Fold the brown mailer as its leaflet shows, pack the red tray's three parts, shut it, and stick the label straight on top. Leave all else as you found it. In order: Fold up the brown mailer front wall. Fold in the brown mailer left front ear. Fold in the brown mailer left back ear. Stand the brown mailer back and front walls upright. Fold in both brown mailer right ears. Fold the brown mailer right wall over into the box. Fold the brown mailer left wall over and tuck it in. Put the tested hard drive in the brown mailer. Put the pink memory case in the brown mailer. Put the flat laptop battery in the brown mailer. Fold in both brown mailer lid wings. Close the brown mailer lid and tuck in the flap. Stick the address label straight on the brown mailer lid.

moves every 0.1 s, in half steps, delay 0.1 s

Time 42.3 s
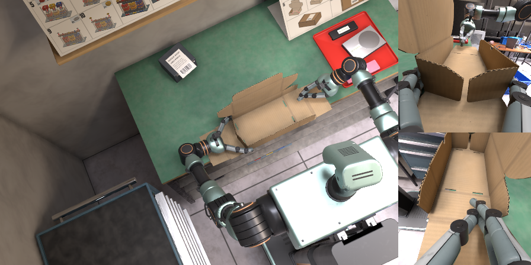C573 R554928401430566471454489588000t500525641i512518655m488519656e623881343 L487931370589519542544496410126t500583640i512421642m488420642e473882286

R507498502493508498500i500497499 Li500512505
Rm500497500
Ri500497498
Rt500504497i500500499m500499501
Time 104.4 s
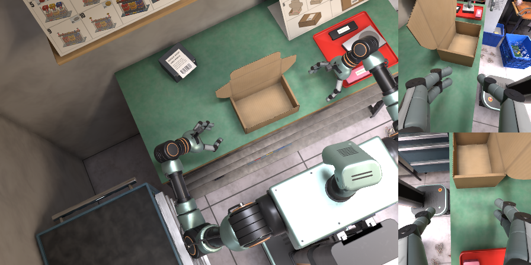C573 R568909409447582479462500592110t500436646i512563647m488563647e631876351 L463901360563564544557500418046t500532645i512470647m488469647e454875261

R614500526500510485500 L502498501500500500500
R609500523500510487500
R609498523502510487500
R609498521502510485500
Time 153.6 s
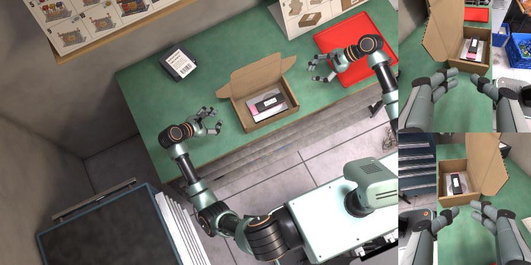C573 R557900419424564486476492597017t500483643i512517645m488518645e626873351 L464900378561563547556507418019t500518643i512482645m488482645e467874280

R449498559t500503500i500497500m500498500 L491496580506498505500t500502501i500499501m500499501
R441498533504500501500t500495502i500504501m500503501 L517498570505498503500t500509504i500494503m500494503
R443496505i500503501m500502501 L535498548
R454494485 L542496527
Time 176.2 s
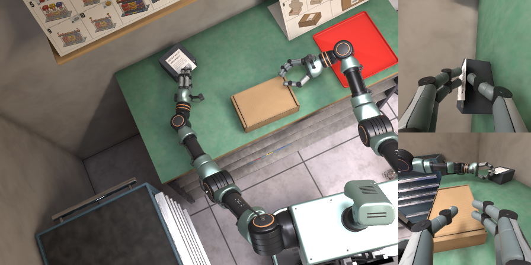C573 R531905415410534474473503596023t500480645i512521646m488519647e605888353 L434921433509510599510599489008t500513645i512488646m488488646e468894309

Rt500505500i500496500m500495500 Lt500496500i500504500m500504500
Rt500505500i500496500m500495500 Lt500496500i500504500m500505500
Rt500505500i500496500m500495500 Lt500496500i500504500m500505500
Rt500505500i500496500m500495500 Lt500498500i500502500m500501500
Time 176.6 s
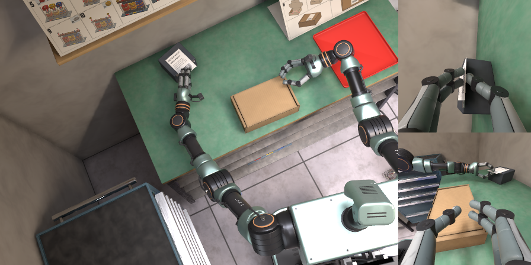C573 R531905415410534474473503596012t500486645i512516646m488514647e605888353 L434920433510510599510599490000t500508645i512492646m488492647e468893309

Rt500505500i500496500m500495500 L503498497t500496498i500502499m500504498
Rt500505500i500496500m500495500 Lt500491495i500506497m500508496
Rt500505500i500496500m500495500 L503498497t500488494i500508496m500511495
Ri500496500m500495500
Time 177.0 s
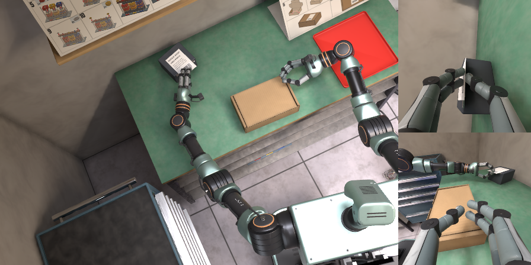C573 R531906415410534474473503596001t500492645i512512646m488508647e605888353 L434920434509510599509599490000t500507645i512493646m488492647e468893309

Ri500496500m500497500 Li500509496m500511495
Ri500496500
Ri500496500
Ri500501500m500498499 L503494495498500499500
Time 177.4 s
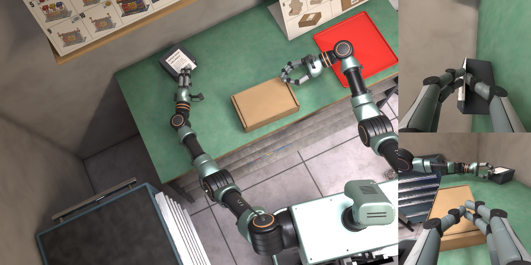C573 R531905415410534474473503596000t500494646i512508646m488505647e605888353 L434921434509509599509599490000t500507645i512494646m488492647e468893309

R502498501t500508496i500496498m500493497 L501478498491500492500
R503500503t500517491i500489494m500486493 L499460502485500486500
R503498503500502500500t500525485i500482491m500480489 L495446506483500486500
Rt500518489i500487494m500484492 L492444507486500488500
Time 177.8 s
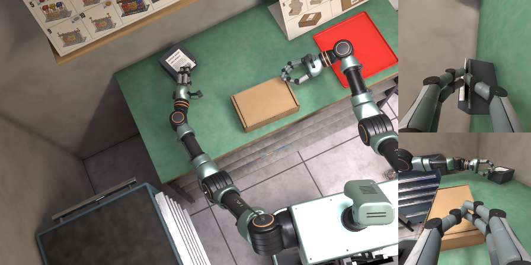C573 R531906416410534474473503596000t500498644i512504645m488503646e605887354 L433916434510516598516597482000t500507645i512494646m488493646e467894308

Rt500511494i500493497m500490495 L492444507488500489500
Rt500503498i500499499m500496498 L494446506491498492500
Rt500497501i500503501m500501500 L497446503494500495500
Rt500498500m500499500 L507450496
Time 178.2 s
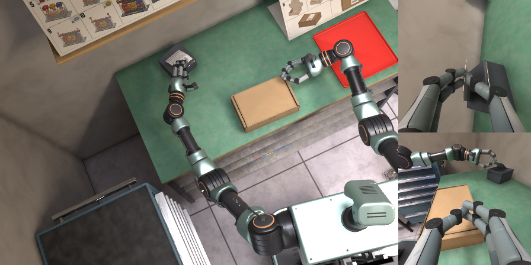C573 R532906416410534474474503596000t500498644i512505645m488503646e605887354 L431905436511523597523594475000t500506645i512494646m488493646e464890309

Rm500499500 L539466478500504500500
L574488461500508500500
Rm500499499 L590498454500510500500
L592498453502512499500
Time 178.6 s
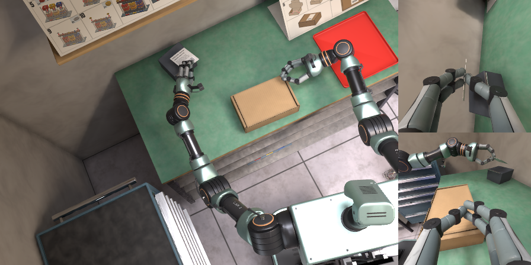C573 R532906416410534474474503596000t500496644i512506646m488504647e605887354 L441900431515524596522594473000t500506645i512494646m488493646e465895304

Ri500499500 L593500455502512499500
L592500453500512500500
L592500453500512500500
L590500454502512499500
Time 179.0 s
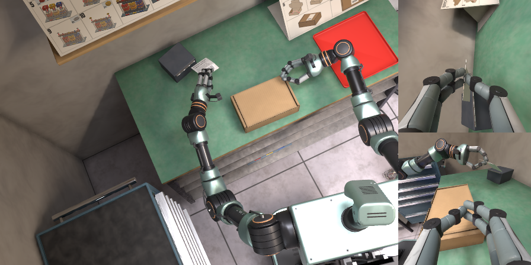C573 R532906416410534474474503596000t500496644i512506646m488504646e605887354 L461901421522524594520594472000t500506645i512494646m488493646e469905293

L590500454502512499500
L592498453500512500500
L591498456500512500500
L592500453500512500500
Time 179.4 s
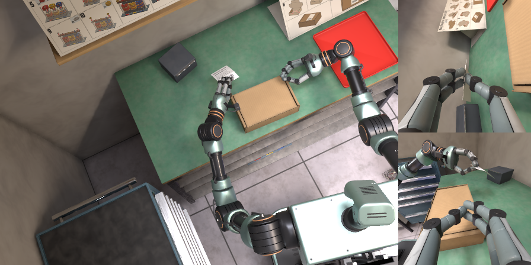C573 R532906416410534474474503596000t500496644i512506646m488504646e605887354 L480901411530523593518594471000t500506645i512494646m488493646e477912284

L590500454500512500500
L590500454500512500500
L590500454500512500500
L590500454500512500500
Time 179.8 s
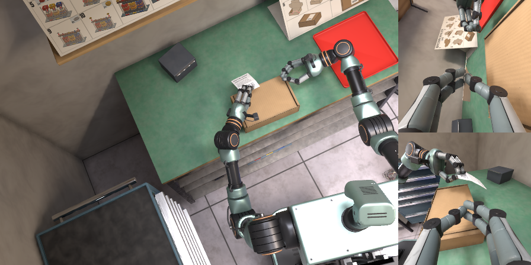C573 R532906416410534474474503596000t500496644i512506646m488504646e605887354 L499901402537523590515594469000t500506645i512494646m488493646e489918277

L589498454500512500500
L583498458500510500500
L554498473500506500500
hold
